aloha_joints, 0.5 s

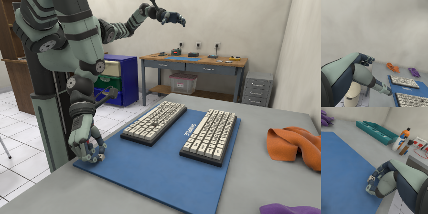R joints 128 28 -1 134 51 42 93, 381 -422 12, 46 1 -89, 2 -100 0, 5, tips 14 25 91, 15 49 92, 6 37 60, -8 34 53. L joints 150 92 64 130 42 -9 -3, 446 223 343, 22 -88 -42, -98 -20 -10, 81, tips 13 10 103, 18 -89 104, 3 -89 105, -11 -90 102. Torso joints 686. Base. Camera 620 -776 311, -21 90 -37, 97 23 0
[2.615, 1.606, 1.119, 2.261, 0.741, -0.160, -0.045, 1.00, 0.013, 0.010, 0.103, 0.018, -0.089, 0.104, 0.003, -0.089, 0.105, -0.011, -0.090, 0.102, 2.237, 0.496, -0.016, 2.341, 0.895, 0.739, 1.629, 0.07, 0.014, 0.025, 0.091, 0.015, 0.049, 0.092, 0.006, 0.037, 0.060, -0.008, 0.034, 0.053, 0.686, 0.000, 0.000, 0.000]

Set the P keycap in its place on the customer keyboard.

[2.615, 1.605, 1.119, 2.262, 0.741, -0.159, -0.044, 1.00, 0.013, 0.010, 0.103, 0.018, -0.089, 0.104, 0.003, -0.089, 0.105, -0.011, -0.090, 0.102, 2.497, 0.561, -0.090, 2.429, 0.822, 0.713, 1.360, 0.03, 0.014, 0.027, 0.090, 0.015, 0.047, 0.092, 0.006, 0.037, 0.061, -0.008, 0.034, 0.053, 0.686, 0.000, 0.000, 0.000]
